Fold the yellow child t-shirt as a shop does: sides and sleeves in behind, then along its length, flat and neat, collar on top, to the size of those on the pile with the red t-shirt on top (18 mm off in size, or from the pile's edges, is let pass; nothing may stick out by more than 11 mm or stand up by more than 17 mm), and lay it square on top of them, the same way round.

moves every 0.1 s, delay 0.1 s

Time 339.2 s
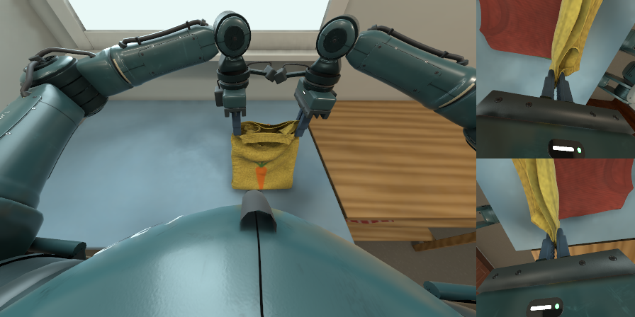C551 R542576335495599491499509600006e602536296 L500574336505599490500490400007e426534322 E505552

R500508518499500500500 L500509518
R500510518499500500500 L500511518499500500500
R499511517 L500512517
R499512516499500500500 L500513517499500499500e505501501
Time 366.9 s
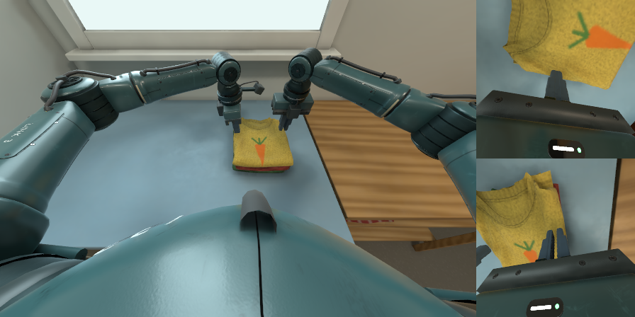C551 R542595362500600508600500500007e591544302 L500596361512599506501506400000e426542321 E505552

R500513506501500500500 L500511507502500503500
R500511509502500500500 L500510509502500503500
R499508511503500500500 L500508511503500502500
R500504513503500500500 L500505512503500501500
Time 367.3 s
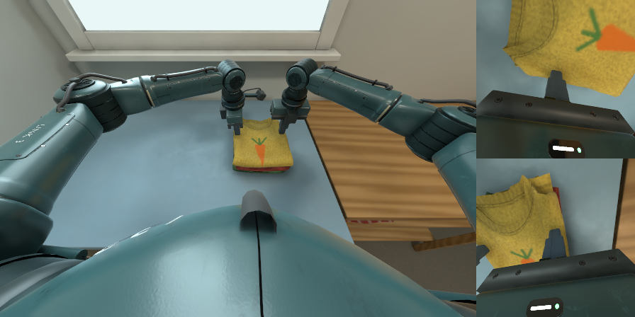C551 R542601364500600510600500500000e591546302 L500601364508599509500509400000e429543322 E505552

R500502514503500500500 L499502514503500500500
R500502516503500500500 L499501515503500500500
R499501517504500500500 L499501516504499500500
R500501517504500500500 L499501517504499500500e505497501
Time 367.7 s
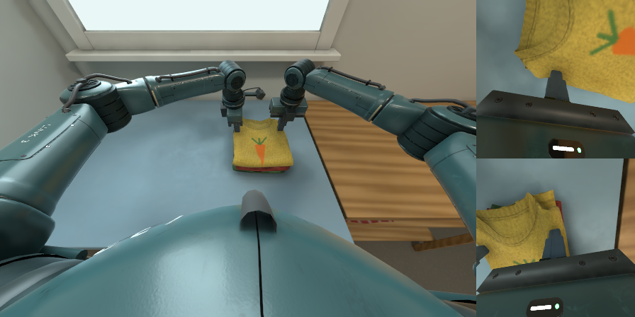C551 R542602370500599514600499500000e588546303 L500602369507599514500514401000e431543322 E505552

R500501517504500500500 L499501517503500500500e506497501
R500501518503500500500 L500501516503500500500e508498502
R500501518503500500500 L500502516503500500500
R500501518504500501500 L499501516504500500500
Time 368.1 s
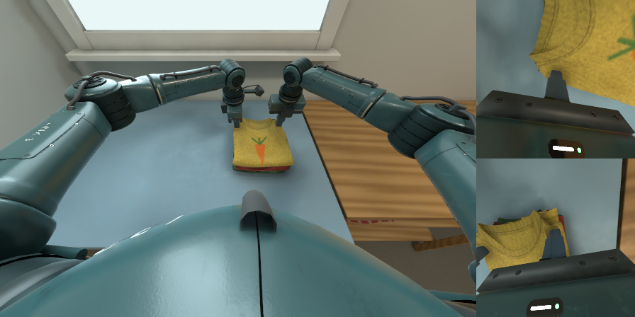C551 R542602378501598518600499500000e584546305 L500602376507598518501518402000e434542322 E505552

R500501517504500500500 L499501515504500500500
R500501515503500500500 L499501513503500500500
R500499513503500500500 L499499511503499500500
R501495511503500500500 L498496509503499500500
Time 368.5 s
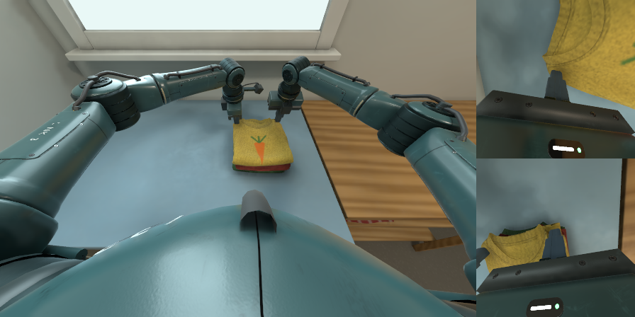C551 R542602384500597523600500500000e580546307 L500602382507597523501523403000e437543323 E505552

R500490509503500500500 L499491507503500500500
R500487507 L498487506
R500487505502500500500 L498485504501500499500
R499487503 L498486502500500497510
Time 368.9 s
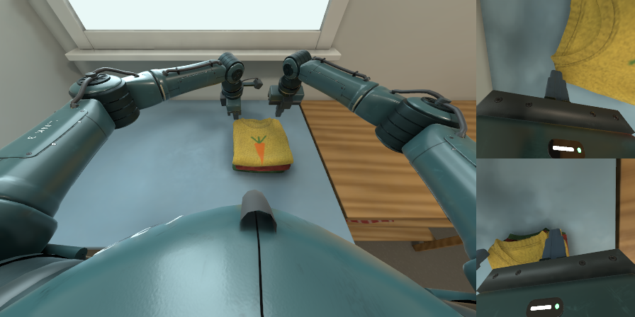C551 R542599388500597526600500500000e578545307 L499599385507596526501526403000e437541323 E505552

R498488501500500500500e499490501 L497486500499500494508
R497489500 L496486498498500492507
R496489499499500500500 L496486496497501491500
R496490498 L496487494497501491507
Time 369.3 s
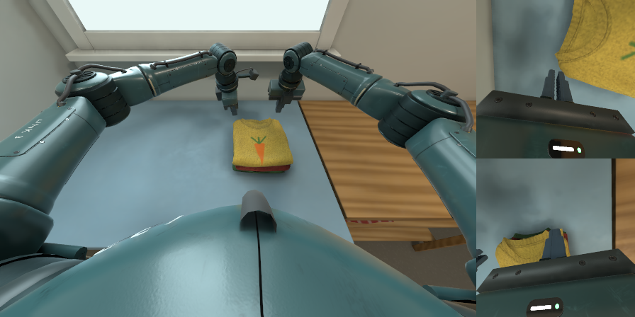C551 R542594388500596527600500500000e578542308 L498593385516596524504524403010e432540323 E505552

R497490498499500500500 L495487494497501492500
R497491498 L495487493498501493503
R496492498499500500500 L495487492498501493500
R496492497 L495488492498500494500
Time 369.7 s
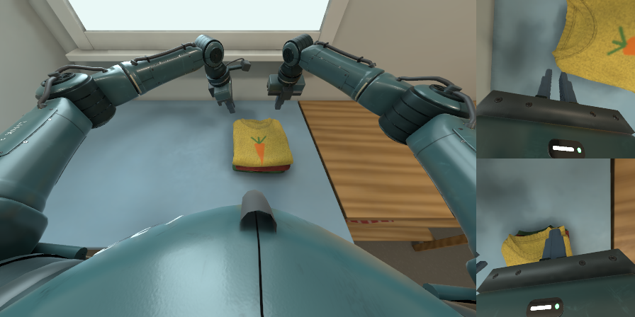C551 R540590388500597526600500500000e577540308 L496587382527594520505520402016e425540321 E505552

R496492497499500500500 L494489492498500494500
R496493497 L495489492498500495504
R496494497 L495490493498501495500
R497495497 L496491494498501496500
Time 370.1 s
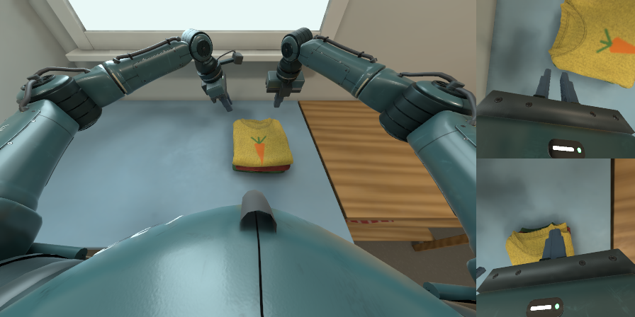C551 R538587386500597525600500500000e576538309 L493582379534592518506517402020e419540320 E505552

R499497498 L498495496
L499498499
hold
R500500500
hold
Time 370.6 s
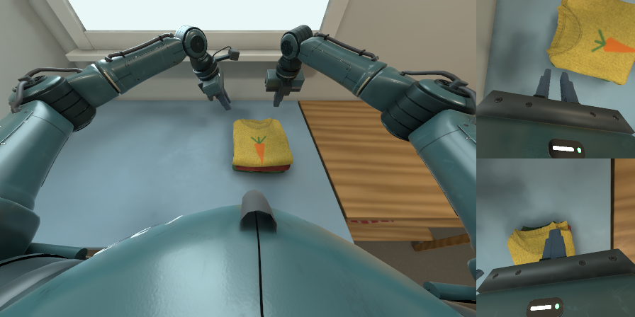C551 R538585386500597525600500500000e577538309 L492580378537591516506515401020e416540319 E505552

R501503503
R502506506
R503510509501500500500
R504512510502500500500
R505515511502500500500
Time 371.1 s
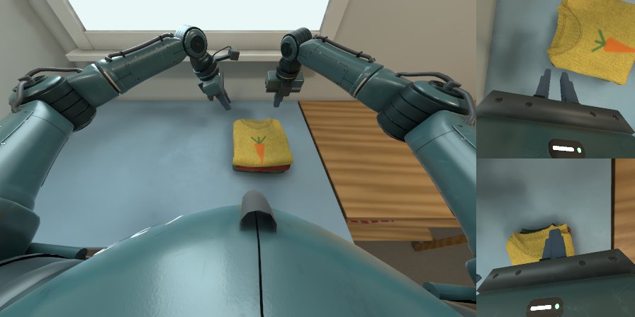C551 R538588388500597525600500500000e575539309 L493580378537591516506515401020e416540319 E505552

R505516511502500500500
R504518510502500500500
R504520509502500500500
R504521508
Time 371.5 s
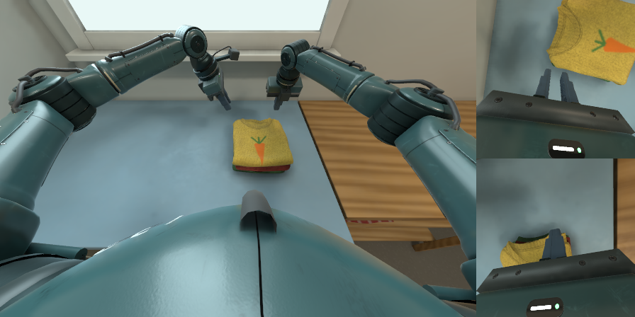C551 R540593392500596527600500500000e572542309 L493580378537591516506515401020e416540319 E505552

R504521506
R503518503
R502515500
R502511497499500500500
